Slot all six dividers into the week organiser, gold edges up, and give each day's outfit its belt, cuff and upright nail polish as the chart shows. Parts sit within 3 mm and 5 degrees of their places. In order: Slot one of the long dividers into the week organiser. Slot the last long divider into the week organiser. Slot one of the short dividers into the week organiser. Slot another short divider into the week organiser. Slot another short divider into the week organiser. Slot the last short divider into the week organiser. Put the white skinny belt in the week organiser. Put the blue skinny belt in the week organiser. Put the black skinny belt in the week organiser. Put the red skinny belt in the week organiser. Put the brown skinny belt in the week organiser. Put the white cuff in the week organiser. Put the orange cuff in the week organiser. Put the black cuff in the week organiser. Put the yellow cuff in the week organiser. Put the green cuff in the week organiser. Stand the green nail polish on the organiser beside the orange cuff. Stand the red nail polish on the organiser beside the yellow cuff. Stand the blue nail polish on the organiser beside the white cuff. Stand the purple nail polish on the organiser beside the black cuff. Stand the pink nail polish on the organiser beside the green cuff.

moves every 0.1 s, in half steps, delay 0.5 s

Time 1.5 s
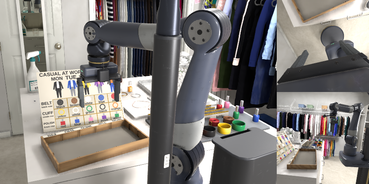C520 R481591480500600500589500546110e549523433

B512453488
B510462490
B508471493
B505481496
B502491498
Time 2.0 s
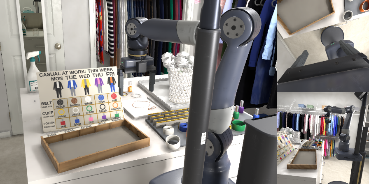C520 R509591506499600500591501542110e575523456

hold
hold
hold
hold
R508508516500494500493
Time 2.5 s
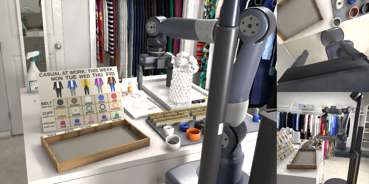C520 R519591514499600500592501540110e586523465

R516518534500486500479
R524528557500476500500
R529536572500470500479
R535542583500468500500
R536546587500466500478
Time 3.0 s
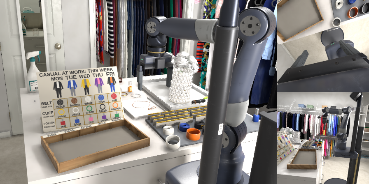C520 R519592516500600500590500543099e585523465

R538546586500464500500
R536546587502464499478
R536544587502464499500
R537544589502464499478
R536546587502464499500
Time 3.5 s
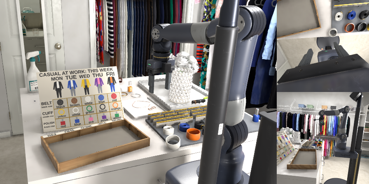C520 R526602534499600499577501564065e577523471

R536546587502464499486
R536544587502464499500
R535544585500464500500
R535544585501464502500
R535546585503464501500
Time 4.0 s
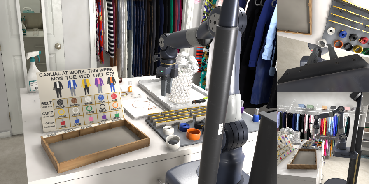C520 R536614558500600499551501586027e570525488

R535544585502464499500
R535544585502464499500
R535544585502466499500
R535544585500464500500
R535544585500464500500
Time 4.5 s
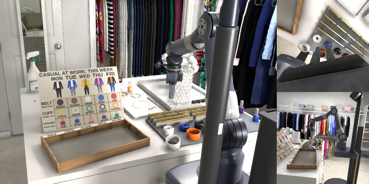C520 R545626581499600499519501598020e567532509

R535546585503464501500
R531544580503466501500
R530538574502470499500
R524528557502476499500
R516520539502484499500
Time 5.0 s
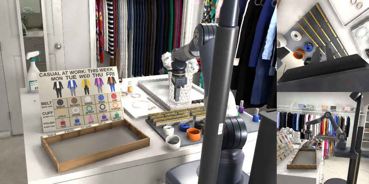C520 R556640607500600499482501598020e568546530

R507510519500492500500
hold
R502498499503500501500
hold
hold
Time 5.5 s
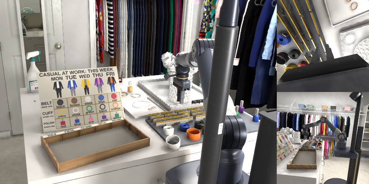C520 R562648623500600499461501592020e570561544

hold
hold
R500496496
hold
hold
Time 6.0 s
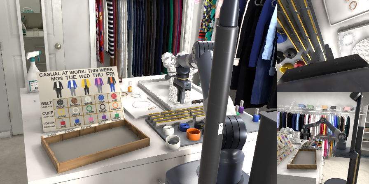C520 R562649624500600500460500592020e570562545

hold
R504512494
R506528489
R505536487
R505538487
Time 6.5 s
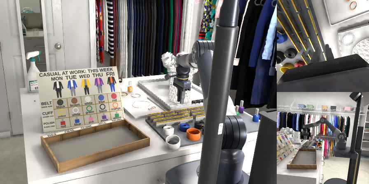C520 R562648623500600500460500592020e570562544

R504542489
R502542495
R501534497
R501524497
hold
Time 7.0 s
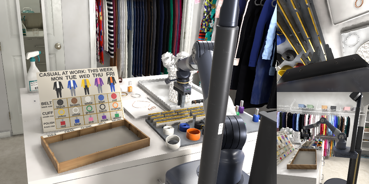C520 R563656621500600500460500592020e570562545

R500502500
R500498500
R501498497500502500480
R501498497
R501498497500500500500
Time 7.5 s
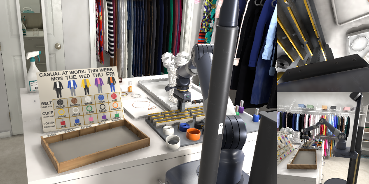C520 R563664621500600500460500592020e570565547

hold
hold
hold
hold
hold
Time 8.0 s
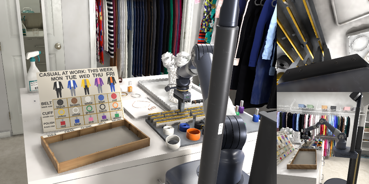C520 R563664621500600500461500592004e570566547

R500482500
R500464500
R498448496
R491442491
R467450478500498500500
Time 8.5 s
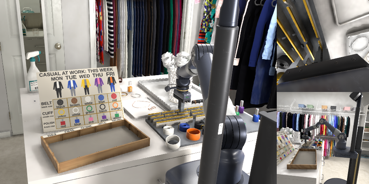C520 R563664621500600500461500592003e570565547

R442466461
R420480447500496500500
R412490440500496500500
R409496437500496500500
R409498437498496501500
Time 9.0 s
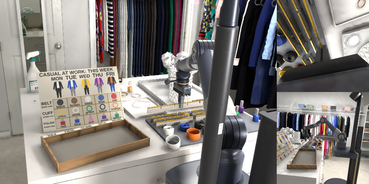C520 R558651617500600500460500592003e569559542

R409500437498496501500
R409500437500496500500
R409498437500496500500
R411498438500496500500
R409500437498496501500
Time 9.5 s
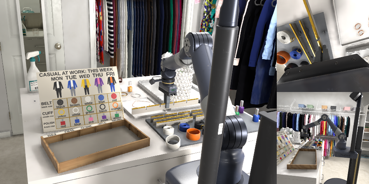C520 R534650602500600500457500590003e558551533

R409498439499496503500
R409498437501496502500
R409498437500496500500
R409500437500496500500
R411500438501496502500
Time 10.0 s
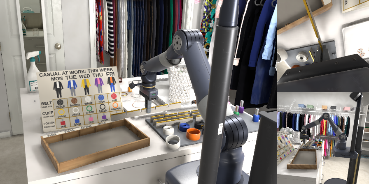C520 R511650586501600500454501589003e546548524

R409500437499496503500
R409500439498496501500
R412500440500496500500
R412498440501496502500
R415502441
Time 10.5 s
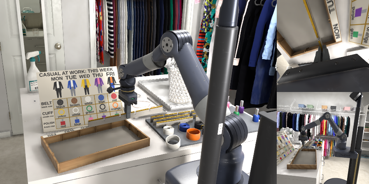C520 R483650568500600500451500587003e535549516

R419506445498496501500
R440512457
R463514473
R485510487
R497502495501500502500
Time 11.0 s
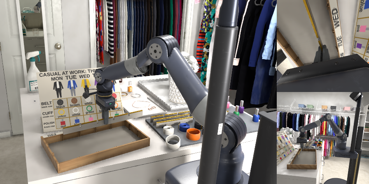C520 R459651552501600500448500585003e522554510

hold
hold
R503498501
hold
hold
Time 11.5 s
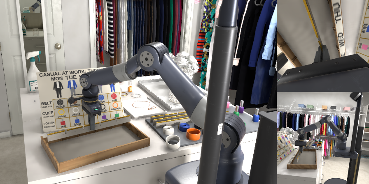C520 R451654547500600499447501585003e516559508

R505498502
hold
hold
hold
R499506498
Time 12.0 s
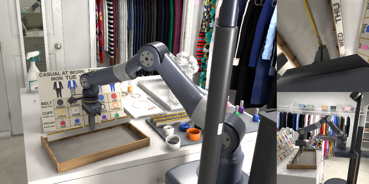C520 R451654547500600499447501585003e516559507

R496514497
R497518499
R500518500
R502524499
R504530498
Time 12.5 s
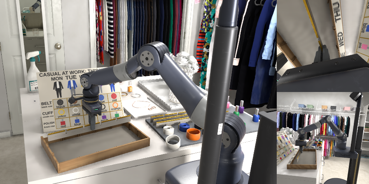C520 R451654547500600499447501585003e516559508

R504534498
R504532500
R504524500
hold
hold
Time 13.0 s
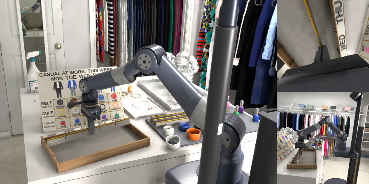C520 R450661547501600500447500585003e514562508

hold
R504498500503500496517
hold
hold
hold
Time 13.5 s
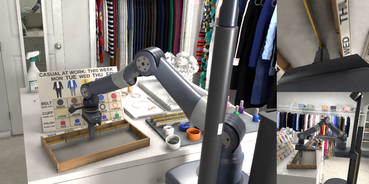C520 R450665547499600499447500585003e513564510

hold
R501498497
R501498497500500500500
R502498499
hold
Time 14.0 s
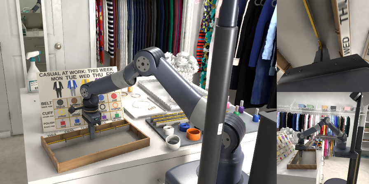C520 R451665547500600500447500585012e513564509

hold
hold
hold
hold
R503498496
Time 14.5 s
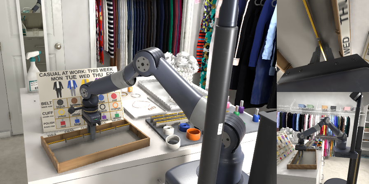C520 R451665547500600500447500585020e513564509

hold
hold
R502498499
hold
R502486499
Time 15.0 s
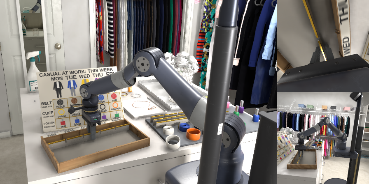C520 R451665547500600500447500585020e513564509

R502466499
R502446499
R504432500
R518434509
R544448524500502500500
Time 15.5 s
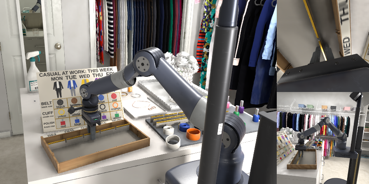C520 R451664547501600500447501585020e513564509

R569470538500504500500
R586484548500504500500
R597494552500504500500
R600498553
R598500554500504500500
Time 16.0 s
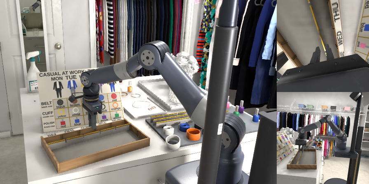C520 R455649549500600500447500585020e519556508

R599500555
R599500555500504500500
R601500554
R601498554502504499500
R600500553
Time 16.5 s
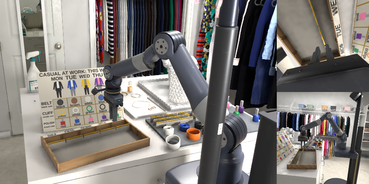C520 R482648565500600500451500587020e533548513

R597500552499504498500
R598500554499504498500
R598500554500504500500
R601502554502504499500
R598502554502504499500
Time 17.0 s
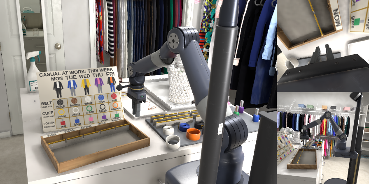C520 R506648578500600500453500588020e545544519

R598500554500504500500
R598500554500504500500
R598500554
R594502551502504499500
R592506550
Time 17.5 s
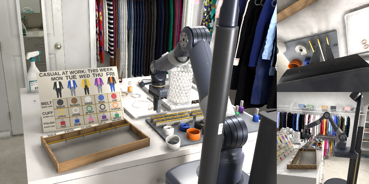C520 R535649595500600500457500590020e557546527

R579510542500504500500
R555514527
R528514513
R511506506
hold
